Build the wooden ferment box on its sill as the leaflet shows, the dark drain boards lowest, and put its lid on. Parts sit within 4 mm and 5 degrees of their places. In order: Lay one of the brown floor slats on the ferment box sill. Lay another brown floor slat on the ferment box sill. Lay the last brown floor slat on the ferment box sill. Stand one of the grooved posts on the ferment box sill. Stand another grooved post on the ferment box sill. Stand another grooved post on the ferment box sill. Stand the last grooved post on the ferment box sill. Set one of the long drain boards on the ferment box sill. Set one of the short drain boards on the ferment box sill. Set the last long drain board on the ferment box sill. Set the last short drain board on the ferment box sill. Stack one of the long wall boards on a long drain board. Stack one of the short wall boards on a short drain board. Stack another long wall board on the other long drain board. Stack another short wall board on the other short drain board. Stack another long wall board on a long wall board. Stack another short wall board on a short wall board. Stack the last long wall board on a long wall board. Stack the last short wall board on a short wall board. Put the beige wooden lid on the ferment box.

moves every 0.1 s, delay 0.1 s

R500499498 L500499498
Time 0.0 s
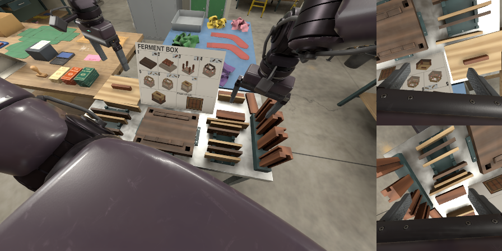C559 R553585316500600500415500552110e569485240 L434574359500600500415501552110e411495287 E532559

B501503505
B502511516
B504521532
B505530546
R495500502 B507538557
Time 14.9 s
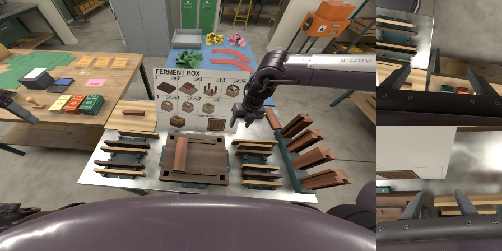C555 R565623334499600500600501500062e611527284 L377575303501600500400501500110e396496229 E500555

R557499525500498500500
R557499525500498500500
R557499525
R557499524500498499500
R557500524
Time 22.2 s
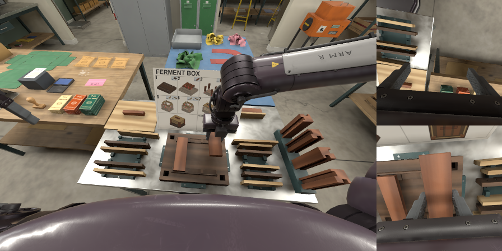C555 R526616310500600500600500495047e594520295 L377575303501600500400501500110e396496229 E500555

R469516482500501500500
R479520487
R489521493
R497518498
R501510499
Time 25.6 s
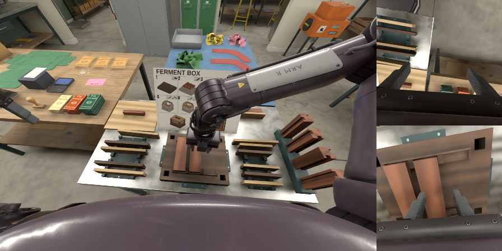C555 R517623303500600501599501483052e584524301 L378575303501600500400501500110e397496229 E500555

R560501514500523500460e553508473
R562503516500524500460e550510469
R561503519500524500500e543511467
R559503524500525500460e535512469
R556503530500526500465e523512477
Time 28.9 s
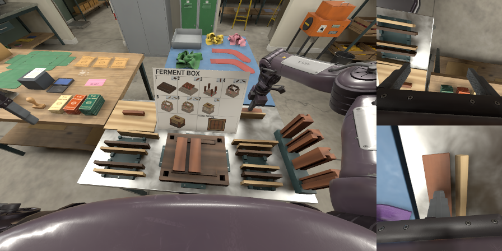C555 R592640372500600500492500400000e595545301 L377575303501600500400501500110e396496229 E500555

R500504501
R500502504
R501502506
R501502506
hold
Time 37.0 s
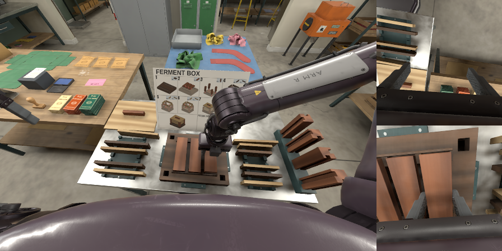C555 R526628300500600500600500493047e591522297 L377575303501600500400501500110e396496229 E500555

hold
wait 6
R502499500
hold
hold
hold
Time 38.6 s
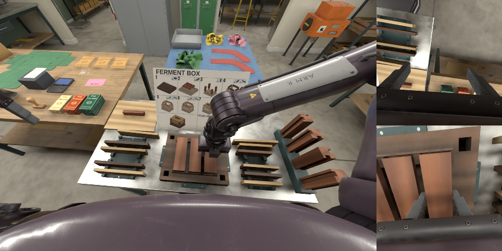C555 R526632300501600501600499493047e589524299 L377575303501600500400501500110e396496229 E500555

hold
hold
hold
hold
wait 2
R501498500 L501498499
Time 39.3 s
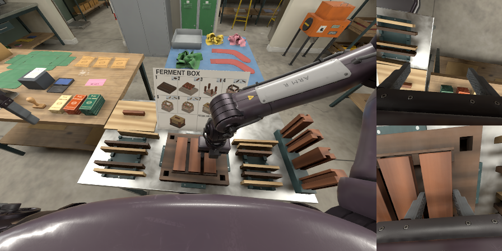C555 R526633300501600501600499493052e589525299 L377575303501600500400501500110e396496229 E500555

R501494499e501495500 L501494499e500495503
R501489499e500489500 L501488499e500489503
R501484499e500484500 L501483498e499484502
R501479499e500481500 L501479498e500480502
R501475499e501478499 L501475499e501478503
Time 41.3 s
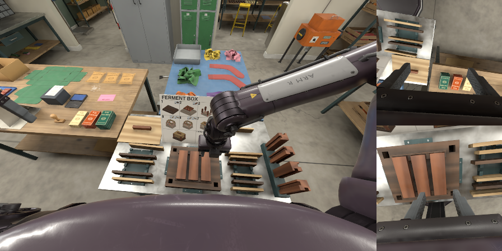C555 R526631300501600501600499493052e589525298 L378573303501600500400501500110e397497229 E500555

R501482500e500482501 L501481498e499482503
R501484499e499484502 L501484499e498482503
R501489499e498487503 L501489499e497485503
R501495499e499493502 L501494498
hold
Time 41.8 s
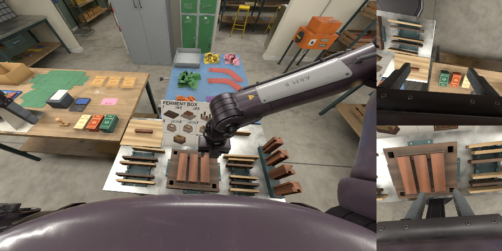C555 R526633300501600501600499493052e589525299 L377576303501600500400501500110e396497229 E500555

L502499499
L502498499
hold
hold
L501499498
L499501497
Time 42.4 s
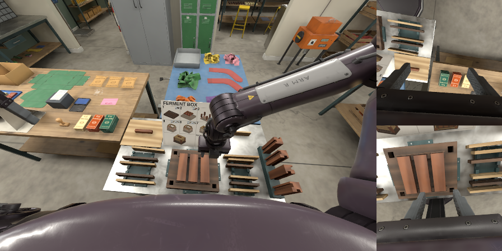C555 R526633300501600501600499493052e589525299 L377575303501600500400501500110e396496229 E500555

L496505494501500499500
L494509491502500498500
L493512490502501497500e489512493
L492517488502502496500e486516492
L492522487502502496500e484520490
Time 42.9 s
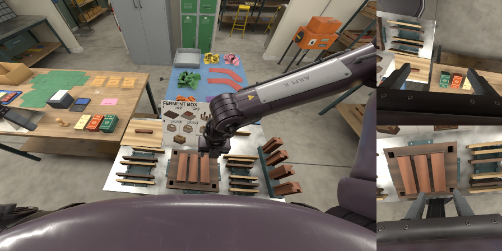C555 R526633300501600501600499493052e589525299 L374581299505600502400505501110e393500226 E500555

L494527487502503496500e483523490
L498532488502505495500e482527490
L504537490502506494500e482531492
L510541492502508493500e482534494
L516544495503510493500e482538497
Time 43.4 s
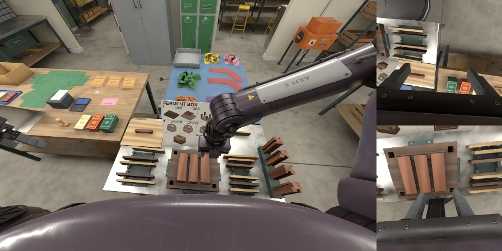C555 R526633300501600501600499493052e589525299 L373599294516599505402515510110e384514219 E500555

L522545500503513494500e482540502
L529545504503515494500e484540508
L535543507503517495500e486541513
L540539510503520496500e488539518
L544535513503522497500e490536525
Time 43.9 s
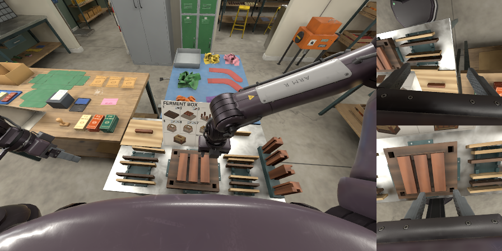C555 R526633301501600501600499493052e589525299 L388625296529596504411525539110e375536221 E500555

L546531514504523498500e493532529
L545526514505525500500e496526532
L542521513505526502500
L539516512505526503500
L535512512505525504500e502512535
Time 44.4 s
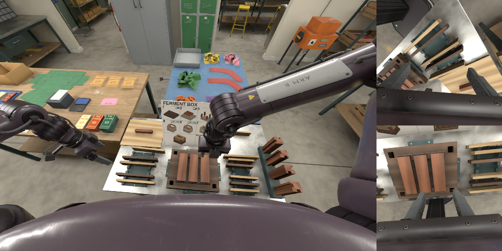C555 R526633300501600501600499493052e589525299 L412640304530595497440521577110e372551236 E500555

Re498499501 L530509511505524506500e505504536
L523507510505523507500e505498534
L518504510506524508500e506495533
L513501509505521508500e507493528
L509500507504517508500e507493524
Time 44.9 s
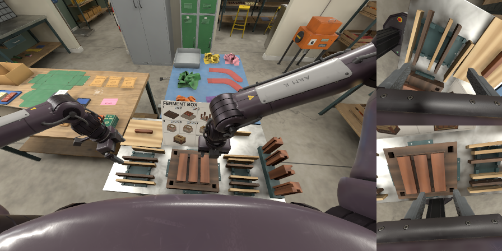C555 R526633300501600501600499493052e589525299 L424645311516599496479508598110e374553254 E500555

L505499506504515508500e507492521
L503499505503513507500e508491518
L501499504502510506500e506493515
L500498503502507504500e505496510
L501497502501505503500
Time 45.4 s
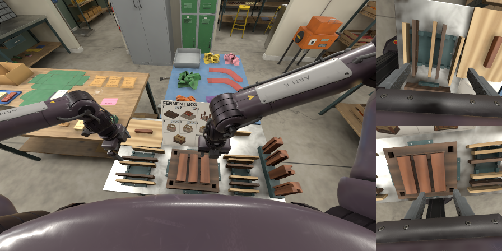C555 R526633300501600501600499493052e588524299 L426644314502600499504501600110e378549264 E500555

hold
hold
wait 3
L501499498
hold
L501498498
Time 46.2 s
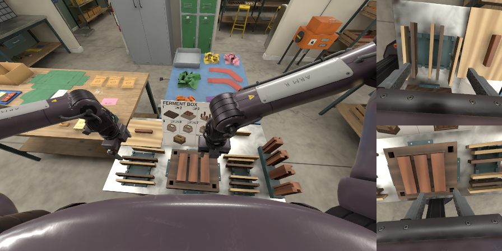C555 R526633300501600501600499493052e589524299 L426644315500600500507500600110e378548265 E500555

hold
hold
R508500498
R517502497500500501503
R532504496
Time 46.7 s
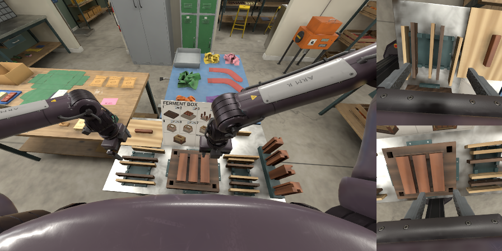C555 R528633300501600501600499493052e590524298 L426644315500600500507500600110e379548265 E500555

R545505494e543511477
R554506493e556525466
R558508493e559532455
R559508493e552533446
R559507493
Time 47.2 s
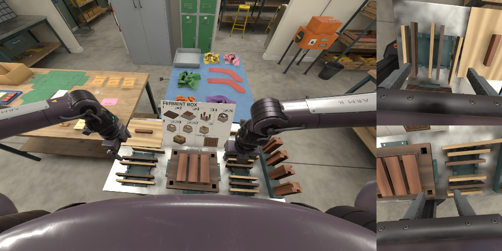C555 R554637297499600501600501493055e616535281 L426644314500600499507501600110e378548265 E500555

R559507493
R558507493 L500500499
R557507494
R558507494
R559507494e502515453 Le502500502
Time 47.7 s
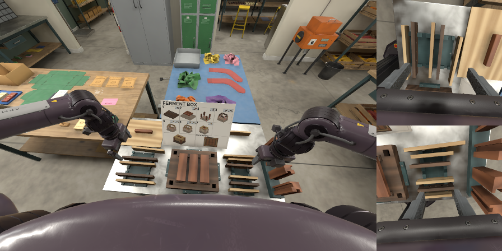C555 R587641294499600500600501493055e634551245 L426644315500600500507500600110e378548266 E500555

R558507494e499505464
R554507494e498500474
R548506494e498498482 Le501498502
R534503496
R520501498
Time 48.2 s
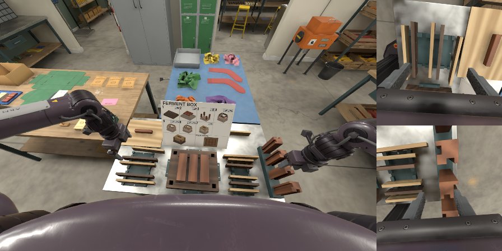C555 R616645291499600500600501493055e633555224 L426644315500600500507500600110e378548266 E500555

R509500499
hold
hold
hold
hold
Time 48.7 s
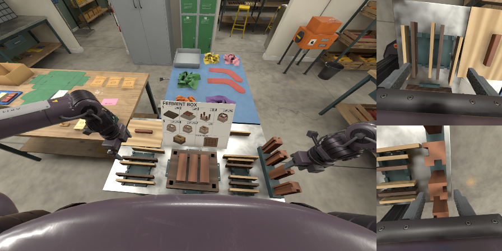C555 R620646291500600500600500493055e633555222 L426644315500600500507500600110e378548266 E500555

hold
hold
hold
R498499499
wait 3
R499505499499500500500
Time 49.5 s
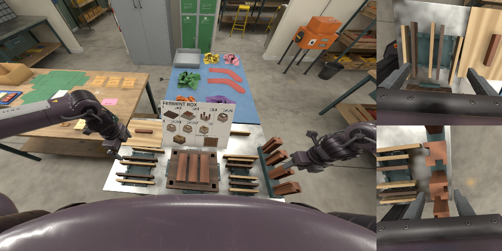C555 R619646291500600501600500493055e633555222 L426644315500600500507500600110e378548266 E500555

R499512499
R499520499
R499526499
R499528499
R499527499
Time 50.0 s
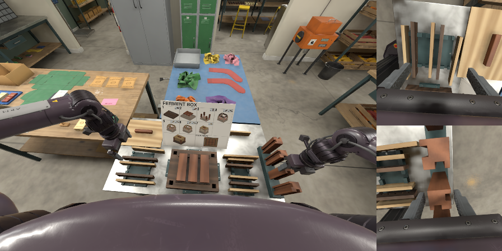C555 R619656291500600499600500493055e633554226 L426644315500600500507500600110e378548266 E500555

R500521498
R500514498
R499506499
hold
R500499499
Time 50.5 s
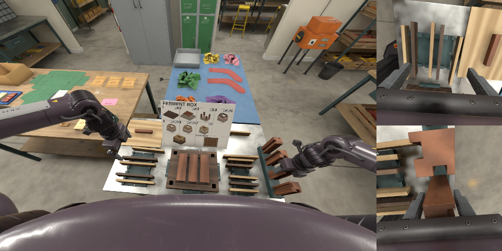C555 R619665291500600499600500493055e634554231 L426644315500600500507500600110e378548266 E500555

R500499499500500500460
R500499499500500500460
R499499499500500500460
R499499499500500500460
R499499499500500500490
R499499499500500500490
R499499499500500500490
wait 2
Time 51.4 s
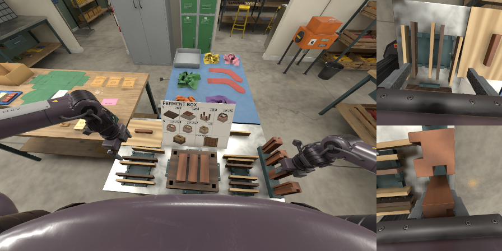C555 R619665291500600499600500493040e634554231 L426644315500600500507500600110e378548266 E500555

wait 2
R500492499
R500483499
R499473499
R497467499e498503488
R490475501
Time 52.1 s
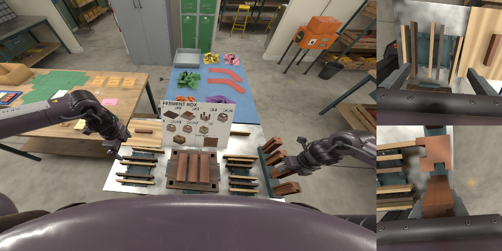C555 R619656291500600499600500493040e633554228 L426644315500600500507500600110e378548266 E500555

R480487504
R465494508
R452497512
R444498513
R441497513
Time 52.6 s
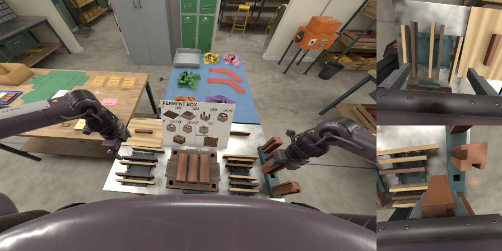C555 R601651296500600499600500493040e634554234 L426644315500600500507500600110e378548266 E500555

R440497513
R441497513e485495563
R441497513e479495563
R442496514
R441497513
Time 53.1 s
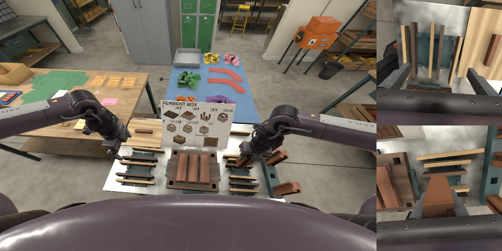C555 R568649304500600499600500493040e628552265 L426644315500600500507500600110e378548266 E500555

R440497514
R440497513
R441497513e450498546
R442497513e446490542
R442496513e445494534
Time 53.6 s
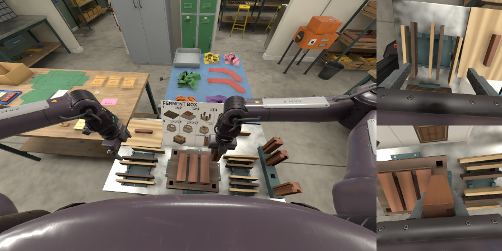C555 R535648311500600499600500493040e605553295 L426644314500600500507500600110e378548265 E500555

R442497513e445499527
R442497513
R442496514e443499516
R443497513e441492511
R450497512e446493505
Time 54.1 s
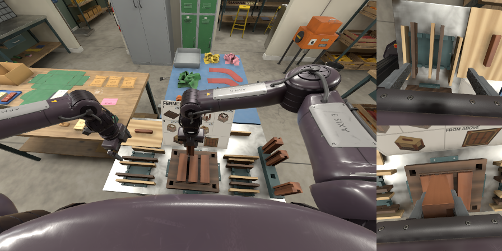C555 R502647319500600499600500493040e573551309 L426644314500600500507500600110e379548265 E500555

R458499509
R469507506
R479514504
R489517502
R497515501
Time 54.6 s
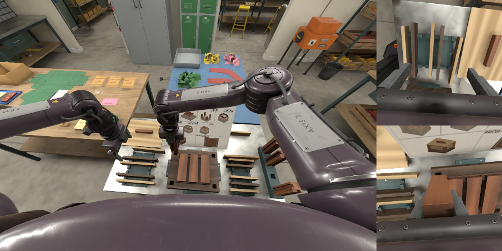C555 R483652324500600499600500493040e551553309 L426645314500600500507500600110e379548265 E500555

R501509499
hold
hold
hold
hold
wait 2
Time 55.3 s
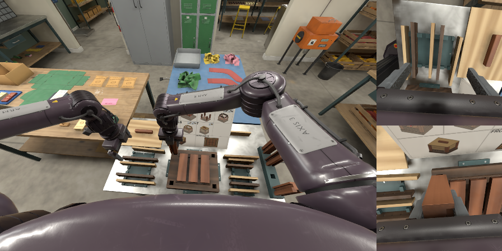C555 R483655324500600499600500493040e549555309 L426644314500600500507500600110e379548265 E500555

hold
hold
R503499498
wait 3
R501502499
R502507500
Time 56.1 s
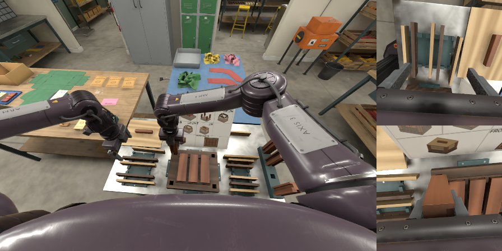C555 R483655324500600499600500493040e549555309 L426644314500600500507500600110e379548265 E500555

R502513499
R501516499
R502516499500500500500
R501514499500500500510
R501508499
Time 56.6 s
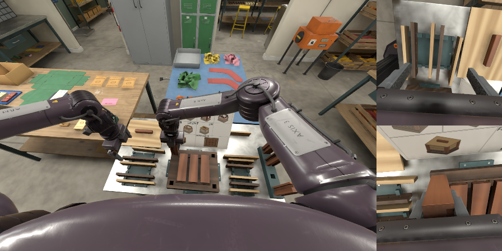C555 R484663324500600499600500493040e548560309 L426644314500600500507500600110e379548265 E500555

hold
hold
L501499499
hold
hold
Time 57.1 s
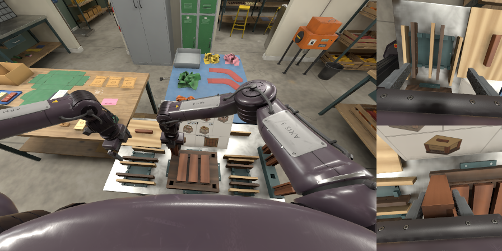C555 R484665324500600499600500493050e547561308 L426644314500600500507500600110e379548265 E500555

hold
R501490498
R502479498
R503464499
R506452499e510470503
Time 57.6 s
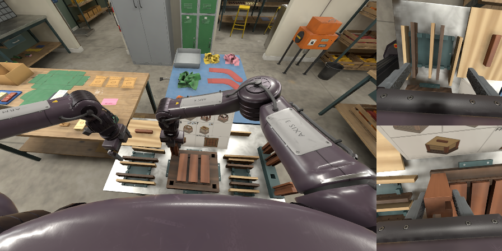C555 R484659324500600499600500493050e549559309 L426644314500600500507500600110e379548265 E500555

R518451500e520462502
R532460500499500500504e531466500
R548476500e543479498
R560491500500500500500e550490495
R565500501e553495491
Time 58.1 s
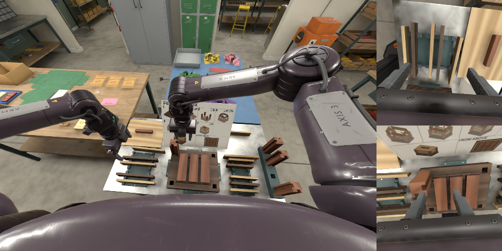C555 R501638325500600499600500493054e565542309 L427644314500600500507500600110e379548265 E500555

R564503501e553495486
R564503500
R564503500
R564503500
R564504500
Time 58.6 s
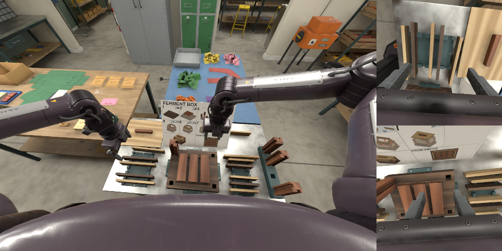C555 R536640326499600499600501493054e595539300 L426644314500600500507500600110e378548265 E500555

R565504501e540500469
R565504501e535499468
R564504501e532502467
R563503500e527504468
R563503500501500499500e524510468
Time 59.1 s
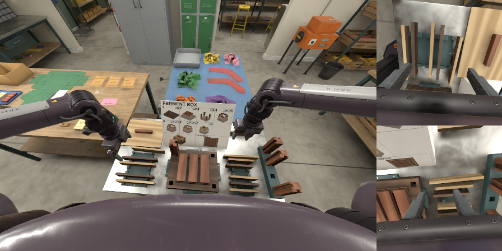C555 R571643327499600499600501493054e617540282 L426644314500600500507500600110e378548265 E500555

R563503501e520513470
R564504500e515509474
R563503501
R560503501
R554503501
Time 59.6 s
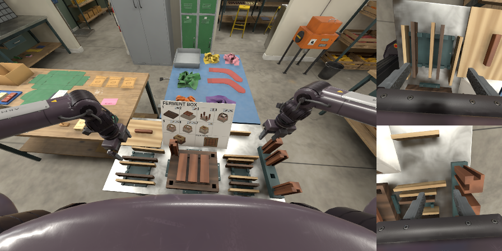C555 R607645328499600500600501493054e628545265 L426644315500600500507500600110e378548265 E500555

R539502500
R523500499
R510499499
R502499499
hold
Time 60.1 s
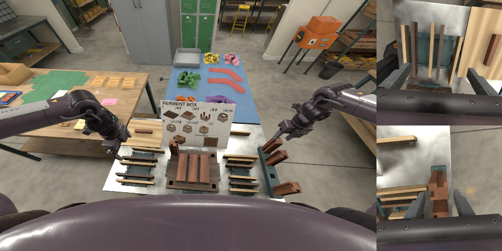C555 R622646328500600500600500493054e629547261 L426644315500600500507500600110e378548265 E500555

hold
hold
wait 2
R498499499
hold
R498499499
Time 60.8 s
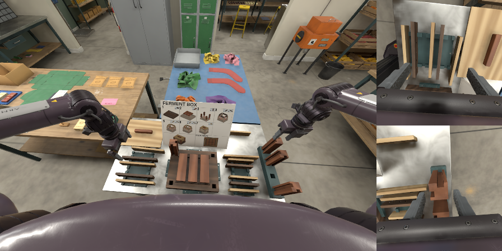C555 R622646328500600500600500493054e629547261 L426644315500600500507500600110e378548265 E500555

hold
hold
hold
R500504498
R500511498
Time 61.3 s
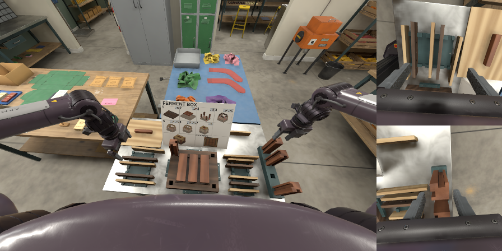C555 R622646328500600500600500493054e629547261 L426644315500600500507500600110e378548265 E500555

R500519499e498509508
R500526499e498513509
R499529499
R499527500
R499521499
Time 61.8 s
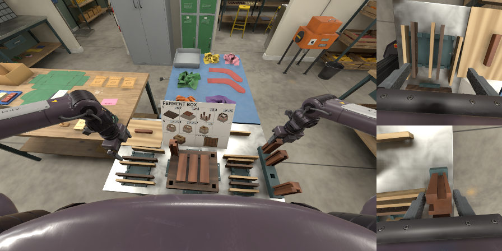C555 R622659328500600499600500493054e628551264 L426644315500600500507500600110e378548265 E500555

R499513498
R500505498
R500501499
hold
R499499499500500500460
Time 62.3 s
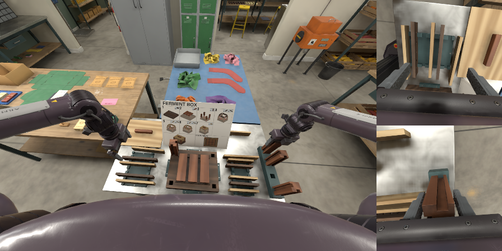C555 R622665328500600500600500493054e627553266 L426644315500600500507500600110e378548265 E500555

R499499499500500500460
R499499499501500500460
hold
R500498499500500500460
R500498499
hold
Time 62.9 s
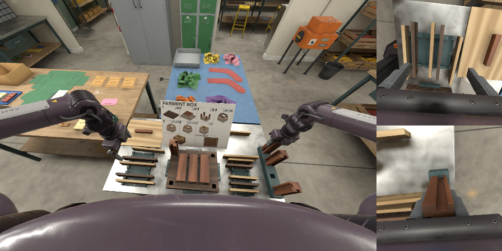C555 R622665328500600500600500493040e627553266 L426644315500600500507500600110e378548265 E500555

hold
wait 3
R499491499
R499481499
R499471499
R497467498
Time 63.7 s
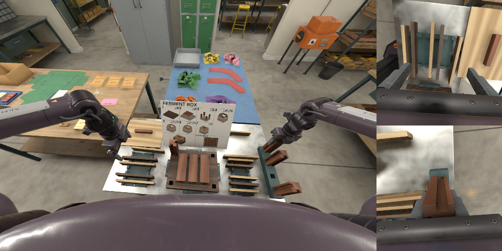C555 R622659328500600500600500493040e628552264 L426644314500600499507501600110e378548265 E500555

R489475495500503500500
R477488491500508500500
R461495486500513500500
R447497483500516500500
R441497481500518500500e496499508
